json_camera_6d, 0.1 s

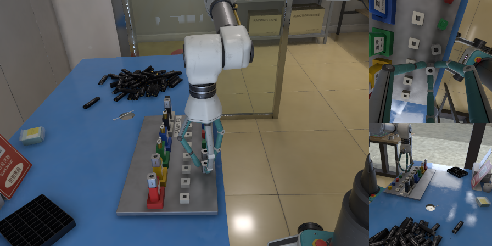R 53 105 769, 6 84 53, 94 12 -30, 23, tips 0 -18 199, 15 9 199, -15 9 199. Base. Camera 538, -6 -84 -54
{"arm": {"position": [0.053, 0.105, 0.769], "rotation": [0.322, -0.523, 0.789, 0.945, 0.121, -0.305], "gripper": 0.023, "thumb": [0.000, -0.018, 0.199], "index": [0.015, 0.009, 0.199], "middle": [-0.015, 0.009, 0.199]}, "base": [0.000, 0.000, 0.000]}

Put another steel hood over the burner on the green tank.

{"arm": {"position": [0.051, 0.101, 0.766], "rotation": [0.322, -0.523, 0.789, 0.945, 0.122, -0.305], "gripper": 0.005, "thumb": [0.000, -0.011, 0.197], "index": [0.006, 0.004, 0.197], "middle": [-0.007, 0.004, 0.197]}, "base": [0.000, 0.000, 0.000]}
